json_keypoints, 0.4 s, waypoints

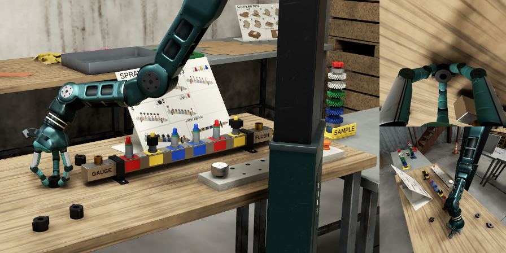R 553 32 21, 0 0 -100, -64 -77 0, 32, tips 0 -23 153, 22 13 153, -21 12 153. Base. Camera -281 1443 647, 28 -92 -28, -96 -29 0
{"arm": {"points": [552.4, 32.9, 141.2, 569.2, 52.4, 21.1, 535.9, 12.5, 21.2], "thumb": [0.0, -23.2, 152.7], "index": [22.0, 12.7, 152.9], "middle": [-21.0, 12.1, 152.6]}, "base": [0.0, 0.0, 0.000]}

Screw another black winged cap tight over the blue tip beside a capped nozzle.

{"arm": {"points": [550.4, 32.3, 153.2, 561.6, 44.5, 33.1, 539.7, 19.2, 33.2], "thumb": [0.0, -13.2, 147.7], "index": [6.0, 3.7, 144.9], "middle": [-8.0, 4.1, 145.6]}, "base": [-0.1, 0.0, 0.000]}
